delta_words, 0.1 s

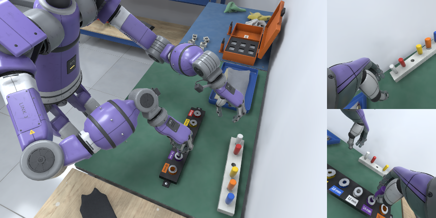R 52 642 428, 6 100 -3, 92 -7 -39, 12, tips 15 35 124, 24 62 125, 6 61 125, -10 43 56. L 238 629 553, 5 100 -2, -92 5 39, 37, tips 15 -21 124, 24 -72 125, 6 -73 125, -10 -40 66. Base. Camera 731, 0 73 68, 100 0 0

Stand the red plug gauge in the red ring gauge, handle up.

R left 1 tipaway 0 close 12t502512496i499493498m500494497r500499501 L right 4 near 33 tipright 1 close 1t500500500i500501500m500500500r500500500 B500500500
